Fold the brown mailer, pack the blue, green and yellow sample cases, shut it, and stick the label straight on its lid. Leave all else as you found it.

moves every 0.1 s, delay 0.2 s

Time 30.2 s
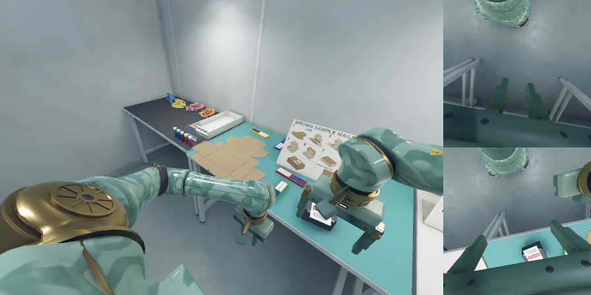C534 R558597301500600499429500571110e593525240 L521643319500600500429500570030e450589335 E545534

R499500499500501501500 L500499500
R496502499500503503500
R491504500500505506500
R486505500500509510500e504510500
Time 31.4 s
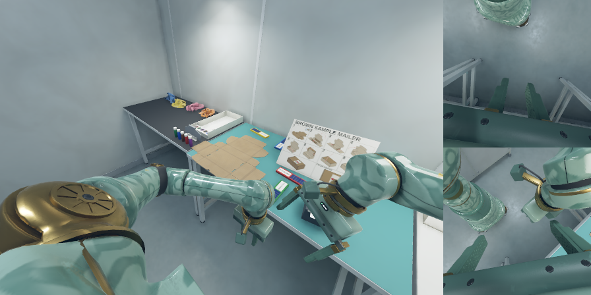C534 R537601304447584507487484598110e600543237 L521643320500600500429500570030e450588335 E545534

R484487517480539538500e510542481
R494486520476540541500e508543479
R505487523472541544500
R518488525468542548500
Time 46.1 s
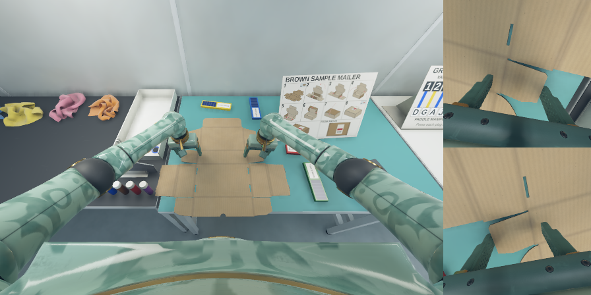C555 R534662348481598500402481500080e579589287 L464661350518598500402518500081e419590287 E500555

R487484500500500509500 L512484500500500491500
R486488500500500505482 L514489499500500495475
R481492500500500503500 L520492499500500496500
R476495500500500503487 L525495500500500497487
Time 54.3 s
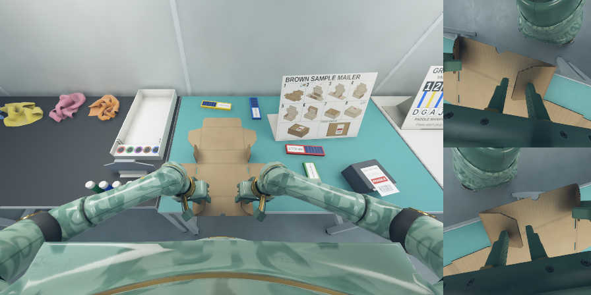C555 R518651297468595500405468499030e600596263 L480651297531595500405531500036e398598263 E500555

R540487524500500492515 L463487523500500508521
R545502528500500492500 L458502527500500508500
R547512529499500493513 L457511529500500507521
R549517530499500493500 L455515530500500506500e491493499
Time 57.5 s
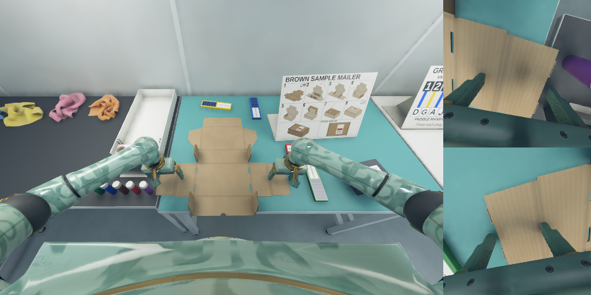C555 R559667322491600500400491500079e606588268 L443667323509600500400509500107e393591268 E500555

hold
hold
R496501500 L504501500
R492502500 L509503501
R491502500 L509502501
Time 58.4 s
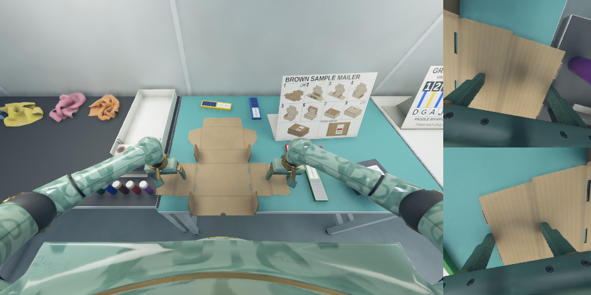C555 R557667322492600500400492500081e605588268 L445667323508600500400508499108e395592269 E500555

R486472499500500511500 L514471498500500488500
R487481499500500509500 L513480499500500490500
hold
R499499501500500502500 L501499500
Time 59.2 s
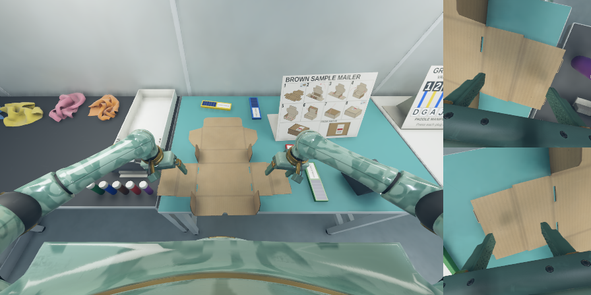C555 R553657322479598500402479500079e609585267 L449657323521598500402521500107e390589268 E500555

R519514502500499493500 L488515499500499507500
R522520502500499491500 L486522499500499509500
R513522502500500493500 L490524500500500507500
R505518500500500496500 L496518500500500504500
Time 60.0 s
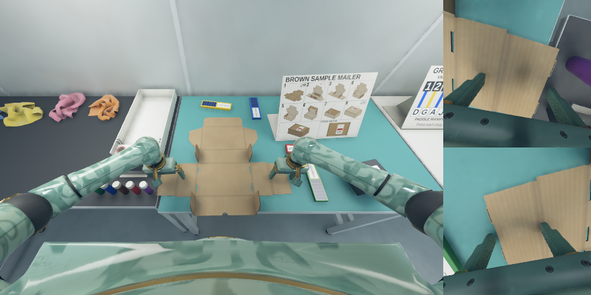C555 R560667323490599500401490499079e606588268 L444667323509600500400509499107e394592268 E500555

L500500500
R497500501500500499529 L500501499500500501500
R491500501500500497500 L501501499500499502500
R488501501501500497500 L502502500500499503500
R490502501501500498500 L504503500
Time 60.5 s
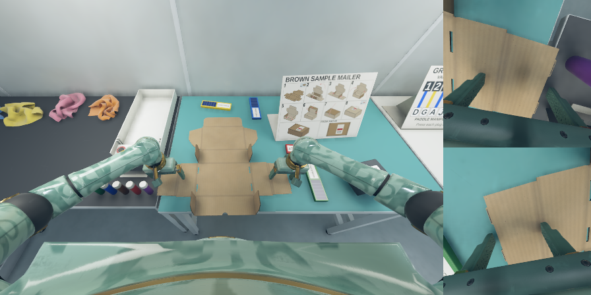C555 R559667323492600500400492499109e605588269 L444667323508600500400508499107e394592269 E500555

R491502500 L507502500
R489501500 L511502500
R489501500 L511502500
R493501500 L508501500
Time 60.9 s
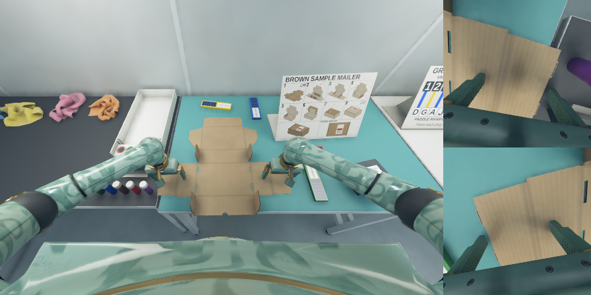C555 R556668323495600500400495499109e602590270 L445668323505600500400505498107e397593270 E500555

hold
hold
R493491500 L508492500
R492484500 L510484500
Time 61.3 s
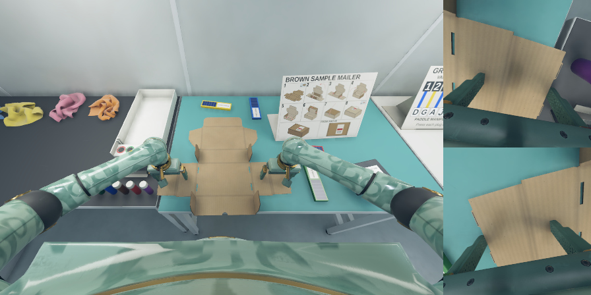C555 R555668323496600500400496499110e601590271 L446668323503600500400503498108e397593270 E500555

R492486500 L509486500
R492494499
L507499499
hold
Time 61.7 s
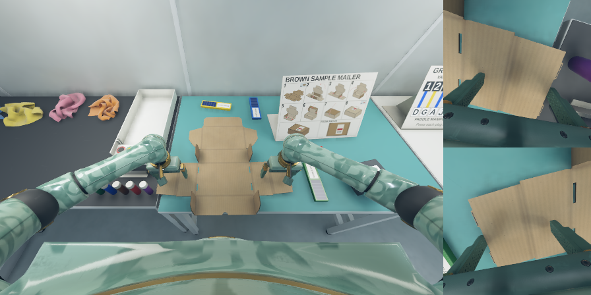C555 R554663324496600501400496499110e603588271 L447664323504600500400504499108e396592271 E500555

R492499499 L507498499
R490494499500500501500 L510494499500500499500
R487489499500500499500 L512490499500500501500
R485488499500500499500 L515488499500500501500
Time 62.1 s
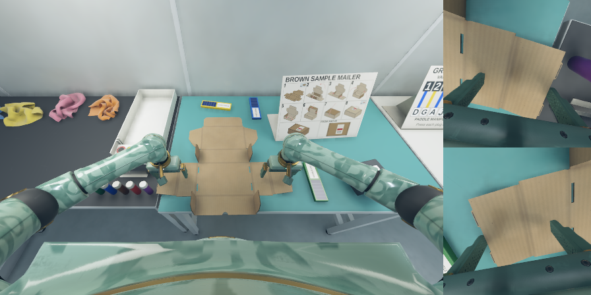C555 R554662323498600501400498499110e603588271 L447663323502600500400502499108e396591271 E500555

R484489499500499500500 L516489499500500500500
R486494499 L514494499
hold
hold
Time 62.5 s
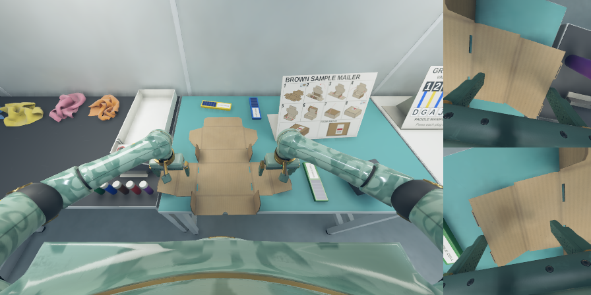C555 R551658324504600501400504499110e601587274 L450658323497600501400497498108e398591274 E500555

hold
R500507499499500506500 L500507499499500494500
R508513499499500508500 L493512499500500492500
R512516500500499509500 L488515499500500491500
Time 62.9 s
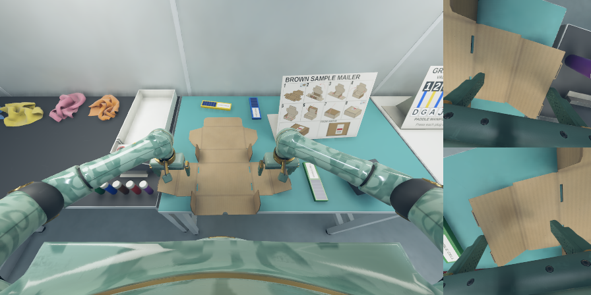C555 R552658324503600501400503499110e601587274 L449659323498600500400498499108e398591274 E500555

R513515500500499509500 L488514499500500492500
R510514499500500506500 L490514499500500494500
R505513499 L495513499
R501508500500500501500 L498508500
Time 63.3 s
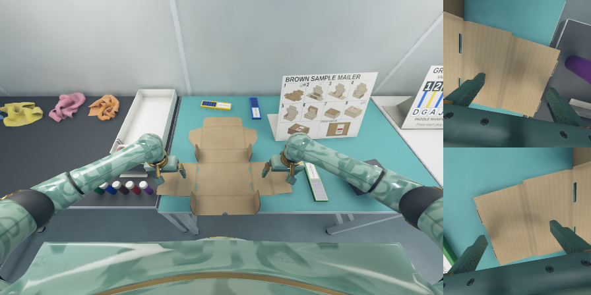C555 R557666323492600500400492499108e604588269 L444666323508600500400508499107e394591269 E500555

R500502500500500501500
hold
hold
hold
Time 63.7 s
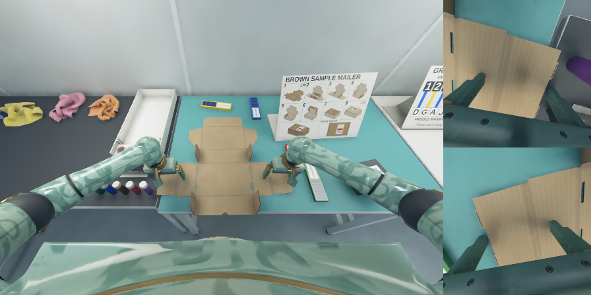C555 R557667323491600500400491499108e604589269 L444667323509600500400509499107e394592268 E500555

hold
R495501501 L505500500
R491500501 L510500501500500499500
R490496501500500503500 L510496501501500497500
R492490500500500506500 L507489500501500494500
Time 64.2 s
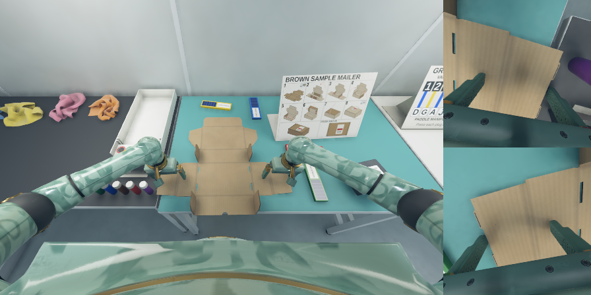C555 R555667324491600500400491499108e603589270 L446667323509600500400509499107e396592269 E500555

R491480499500500508500 L509480499500500492500
R489474499500500509500 L511474499500500491500
R486477499500500505500 L514477500500500494500
R486484499500500501500 L514484500500500499500
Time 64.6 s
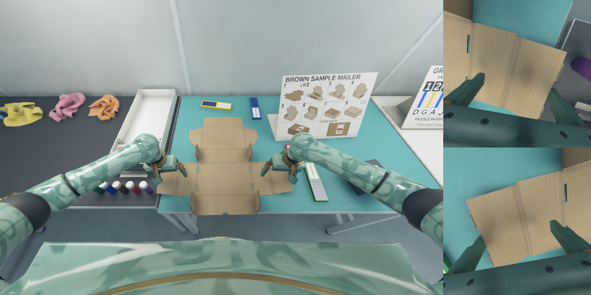C555 R553660324483598500402483499109e606587269 L448660323517599501401517499107e392590268 E500555

R490492500500499499500 L511492500
R495497500
R497499500500500501500 L503500499
R498500499 L502500499500500499500
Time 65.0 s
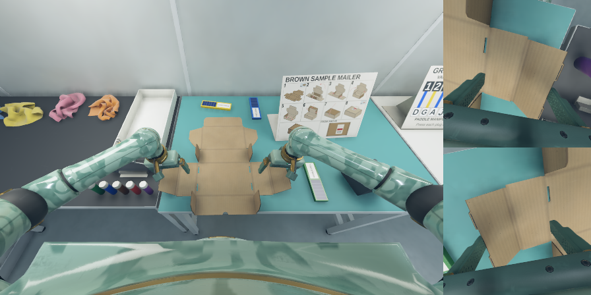C555 R550655324484599500401484499109e606586270 L451656323517599501401517499107e393589270 E500555

hold
R498500499500500500494 L503500499500500500496
R495497499500500497500 L506497499499500503500
R491495499500500494491 L509495499499500506495
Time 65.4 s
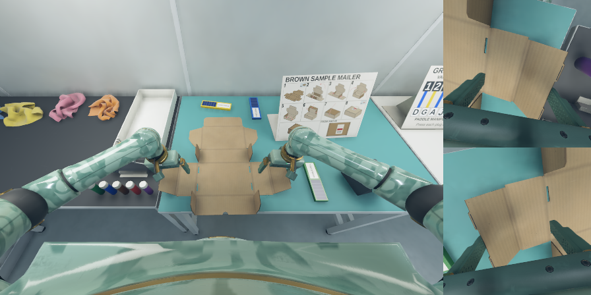C555 R550655324484599500401484499107e606586270 L451656323516599501401516499103e393589270 E500555

R486494499500500492500 L513494500500500508500
R481495500500500491489 L518495500500500509489
R478497499500500493500 L522496500500500507500
R477498499500500496483 L523498500500500505482
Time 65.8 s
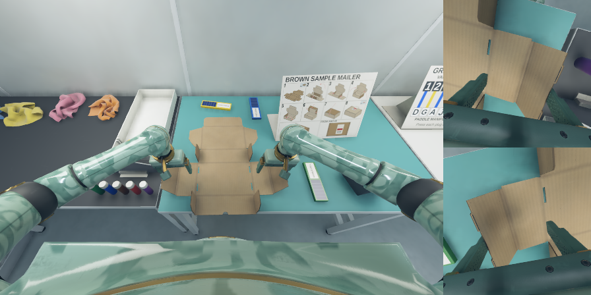C555 R545653324495600500400495499087e601586275 L456653323505600500400505499088e398590276 E500555

R477501499500500500500 L523502500500500500500
R479506499500500505483 L521506500500500495483
R482512499500500507500 L518512500500500493500
R487518500500500507488 L513518500500500493488
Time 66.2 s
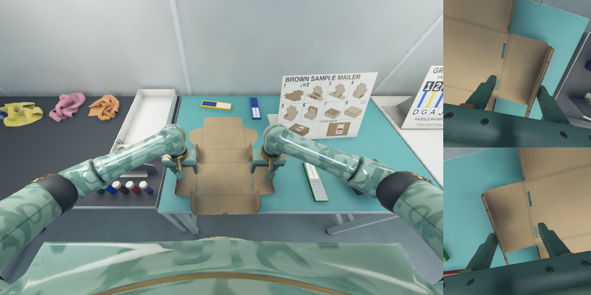C555 R536654323496600500400496499054e594588279 L465654323504600500400504499054e405592279 E500555

R493523500500500507500 L507522500501500493500
R500521500500500506494 L501520500501500494494
R508503499500500502500 L492504499
R517485500501500499488 L483486499500500501488
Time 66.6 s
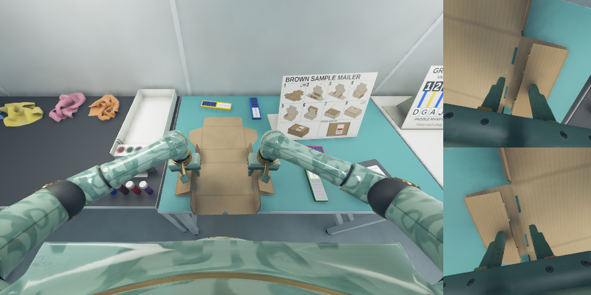C555 R533663323487599499401487499036e592592276 L468663323513599500401513499036e407595276 E500555

R527479500501500497500 L472479499500500503500
R535484500500500496476 L466484499500500504476
R536497500500500496500 L465496499500500504500
R532511500499500497500 L470510499499500503500
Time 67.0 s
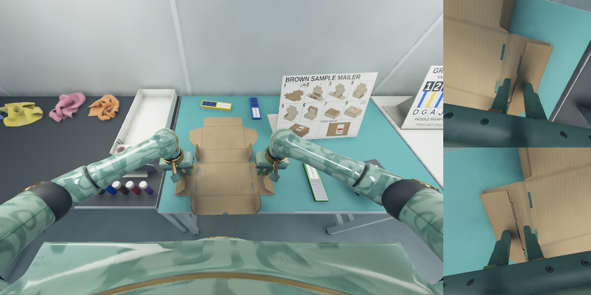C555 R544654324491600501400491499007e600588275 L456655324509600501400509499008e399591275 E500555

R522518500 L482517499
R510519500498500498500 L497516499498499501500
R498510499499500496500 L503506499498499505500
R492498499499500492500 L507495499498499508500
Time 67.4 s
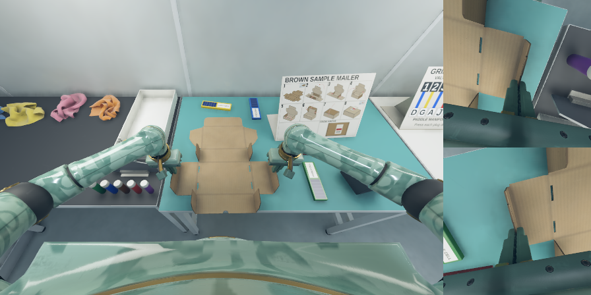C555 R551653326493600501400493499002e604585275 L450654325507600502400507499002e394589275 E500555

R484487499498500488500 L514484499498499512500
R477476498499500485500 L522474499498499516500
R469473497500501484500 L530473499499499516500
R466478498500501485500 L533478500499499514500e542492530
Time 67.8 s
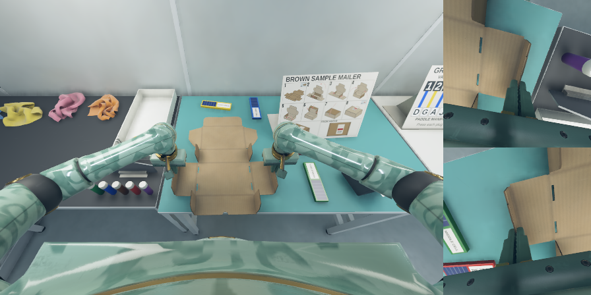C555 R547648323513599500401513499002e598584280 L454648323486599500401486499002e402587281 E500555

R476487500500500491500 L524487500499499508500e529496518
R488495500 L513495500
hold
hold
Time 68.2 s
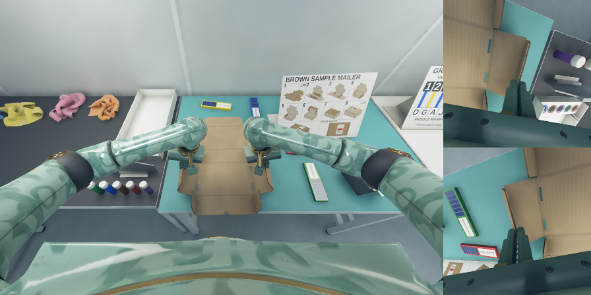C555 R539642324530595501405530498004e587581290 L462642323470595500405470499003e414584290 E500555

R497501499499501503500
R498502499499501503516 L503501499500499496517
R502503499499501505500 L500503499500499494500
R506499500499500508523 L496499499500500492538
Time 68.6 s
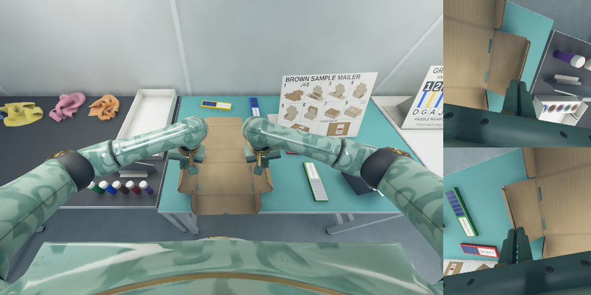C555 R538642323529596501404529498019e587581290 L462642323471596500404471499002e413584290 E500555

R505486498500498513500 L494487495500501488500
R501479497500494514509 L495480490500505487540
R496483499500486512500 L497485483500512489519
R491493503500478509507 L500495475500519494510
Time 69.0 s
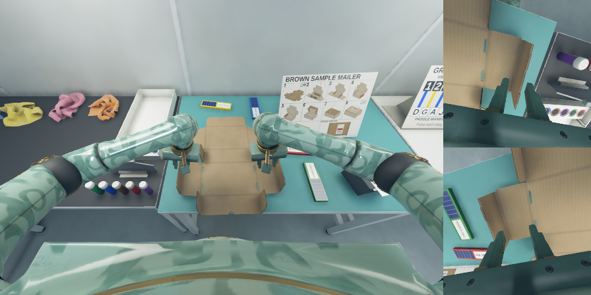C555 R540637323514599502401514495051e595580285 L460638321485599501401485502042e404584286 E500555

R486499506501472506500 L501503470500525498500
R484503506502468505507 L501508466500529500503
R483504506502467504500e492510497 L502510465500531501500
R483503506502467504507e491509497 L502509465500530501504
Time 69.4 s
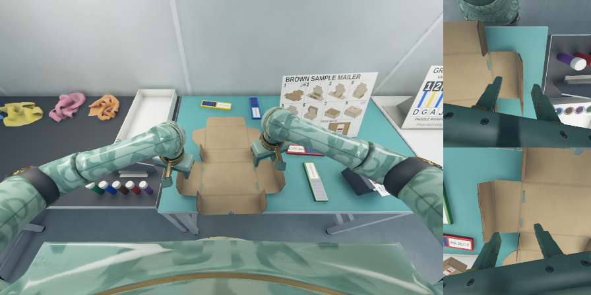C555 R534636325501600505409503458065e596582284 L461638309492600505407491535055e398586279 E500555

R483503506502467504500e492507499 L502509464500530501500
R483503506502468505507 L502509465500530501503
R484504505502467505500 L502510465500530501500
R484503505502467505507 L502509465500530501504
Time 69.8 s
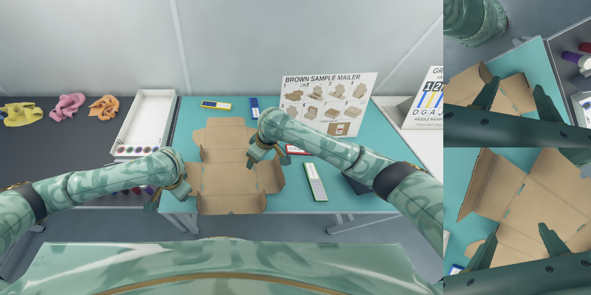C555 R527638328491599506439499421079e592585283 L462642295493599509432489572062e394590272 E500555

R484504505502468504500 L502509464500530500500
R484507505502470504504 L503509465500530500503
R486514504502474504500 L504511468501528501500
R491516502502482503500 L505510474501522501500
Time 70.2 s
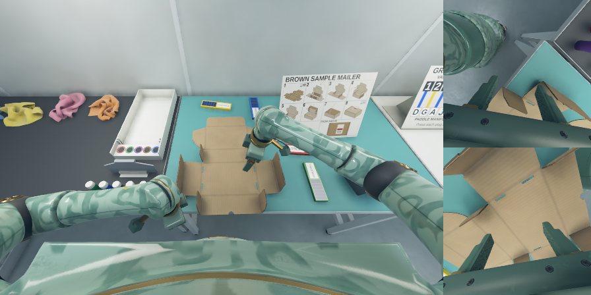C555 R520640330482598502482499402090e588586285 L463646280497599511469488595069e391592265 E500555

R496510501501491501500 L504506485500512500500e499497504
Le499488518
Le500485523
R500501500 Le502486522
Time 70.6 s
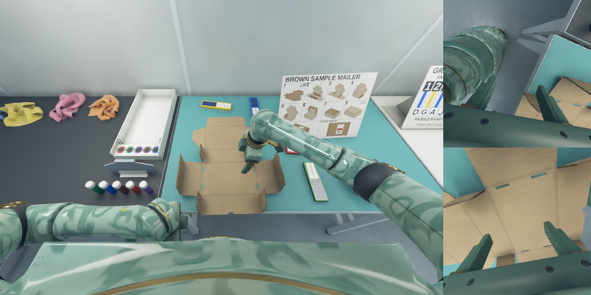C555 R518644331480598500499500400090e585588285 L464649273499599513490487599069e391591266 E500555

R500515500501499500500 L505508497501503500500
R499533500501497501500 L511518494503508500500e512507504
R499546499 L517527497505507501500
R500549500500499500500 L520531503506504500500
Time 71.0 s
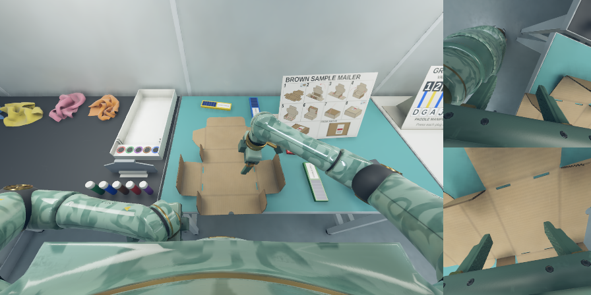C555 R518651331479598500500500400090e584591283 L466652272500599515495485599069e394589271 E500555

R501539500 L515522504504501500500
R501525499
R500513499 L501500500
R499509499
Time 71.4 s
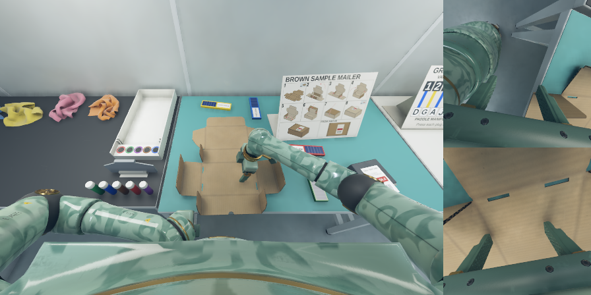C555 R518667331479598499501500400090e578595280 L472661273499598521499479598069e401595271 E500555

R500510499
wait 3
L500500501
L500500502
hold
hold
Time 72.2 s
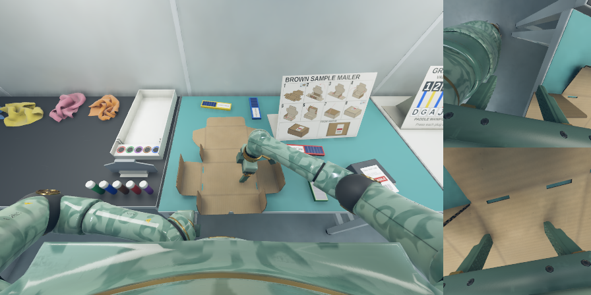C555 R518667331479598499501499400090e578595281 L472661273500598521498479598069e401595272 E500555

hold
L513499502497499500500
L525498505495499500505
L521496509498499500500
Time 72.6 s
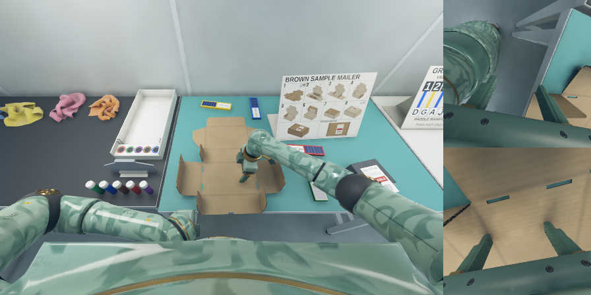C555 R518667331480598499501499400090e578595281 L476661274500598518498482598069e403595272 E500555

L508496511502500500500
L500498508e498507487
Le496516470
Le497520462
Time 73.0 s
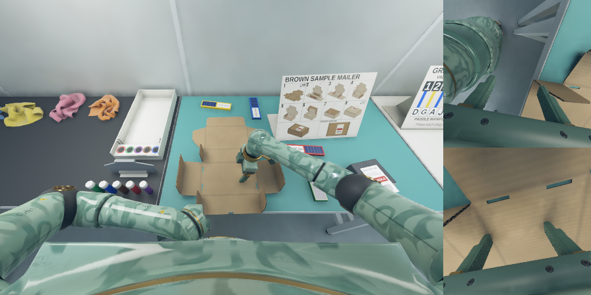C555 R518667332479598499501499400090e578595281 L479660276500598519498481598073e407598273 E500555

L500501504501500500500e500520460
Le503519459
Le506517459
L499501504e509515459
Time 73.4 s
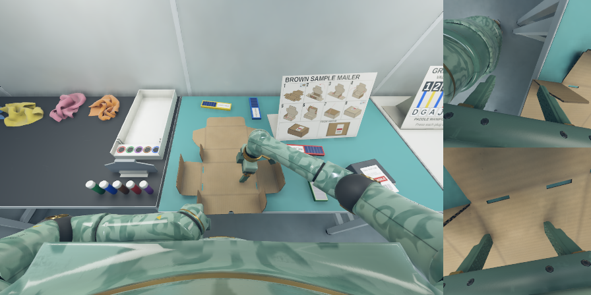C555 R518667332479598499501499400090e577595281 L479660276500598519497481598073e407606256 E500555

Le512513459
Le514511460
L499500505501500500507e517509461
L499495510504500500500e513505475
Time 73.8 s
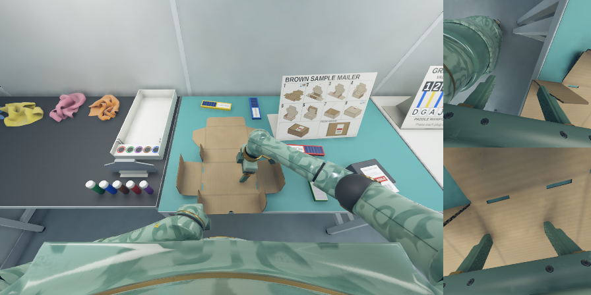C555 R518667332479598499501499400090e577595282 L479660276500598518497482598073e412611239 E500555

R500501502500500500500 L500501500499500500500e497499507
hold
hold
hold
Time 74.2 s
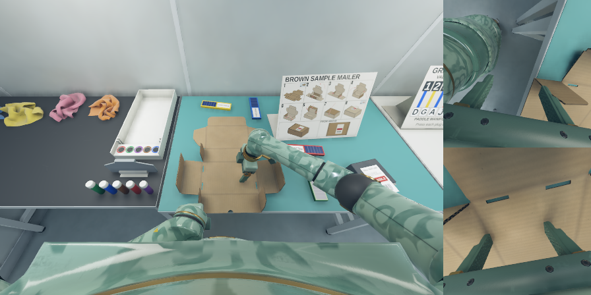C555 R518667331480598498501499400089e578595281 L479659275500598518497482598080e413612235 E500555

hold
hold
hold
L500500500
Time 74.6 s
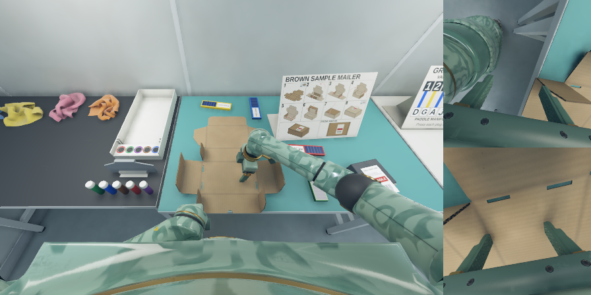C555 R518667331479598499501499400090e578595281 L479659276500598518497482598080e413612236 E500555

hold
R500502500
R500506499
R500509499 L499497505502501500500
L497491516506502501500
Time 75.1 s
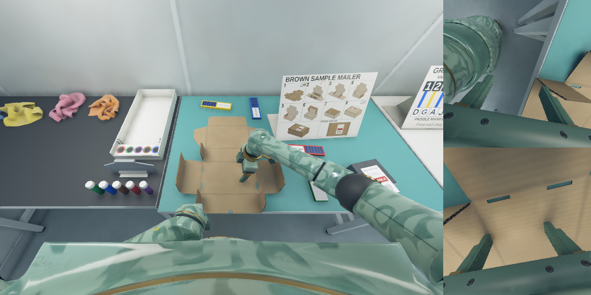C555 R518667332479598499501499400090e577595281 L479659276500598518497482598080e413612236 E500555

L496487526510503501505
L496488533513502501500
R500509499 L497493537514500500500
L499499537512500500500
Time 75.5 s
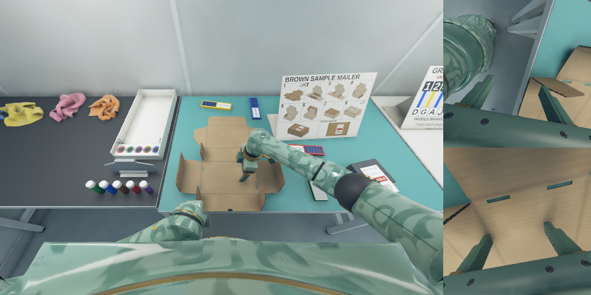C555 R518667333479598499501499400089e577595282 L478655283500596528500472596084e411611240 E500555

L499503535508500500500
L498507532503500500500
L499505530
L501497531e506497522
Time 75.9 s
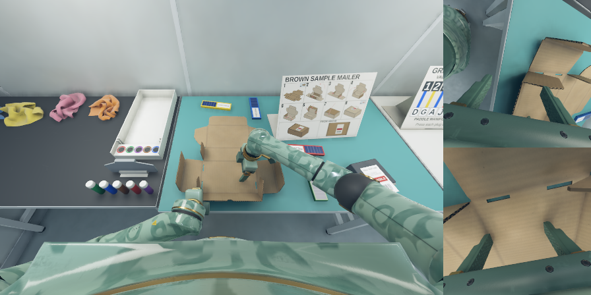C555 R518667332479598499501499400089e577595282 L478653296500590544500456590085e410610247 E500555

L509491529497500500495e515499523
L527494517496500500500
L543503504493500500476
L552510499489500499500
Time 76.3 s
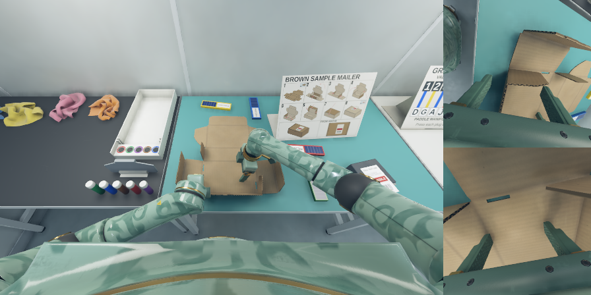C555 R518667332480598499501499400089e578595282 L483651307500591542500458591080e418610254 E500555

L549517499485500499472
L536526503482500499500
L522532506481500499485
L511533503481499499500
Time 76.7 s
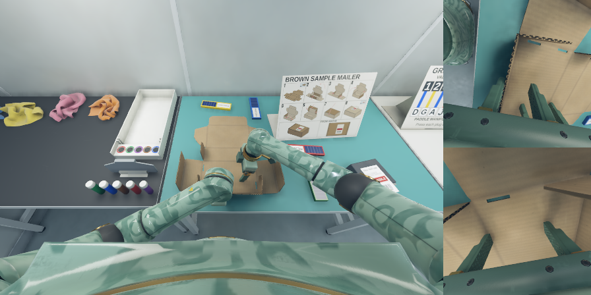C555 R518667332480598499501499400089e577595282 L501657306500597526500474597028e438611260 E500555

L505528500484499499486
L502517499
L500510501497499500500
hold
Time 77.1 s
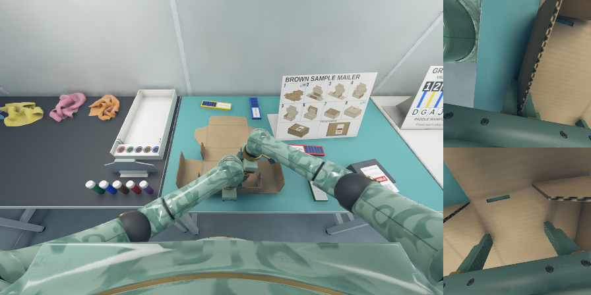C555 R518667333480598499501499400089e577595282 L505667307500600501501499600003e446608265 E500555

hold
hold
R503497507499500498504 L500509501
R506486516498500496512 L500508501
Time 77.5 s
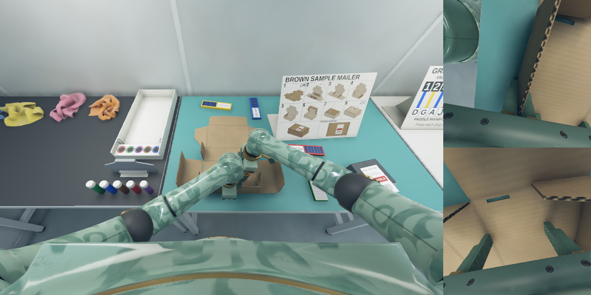C555 R518667332480598499501499400089e577595282 L505667307500600501501499600003e446608265 E500555

R511481529497500493500
R513483536496501491509
R516487539496501489500
R519489536497500490500
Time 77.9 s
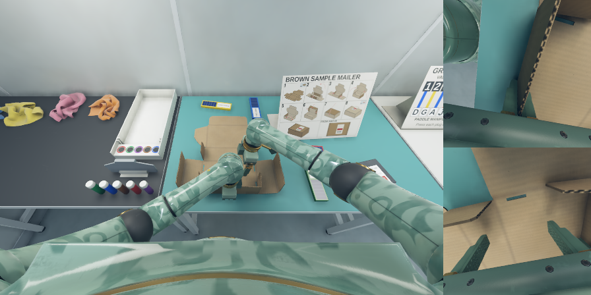C555 R522661342489599495501495400110e571589290 L505666307500600500501500600003e446608265 E500555

R528493522498500493500
R535498507
R526502493
R510501483
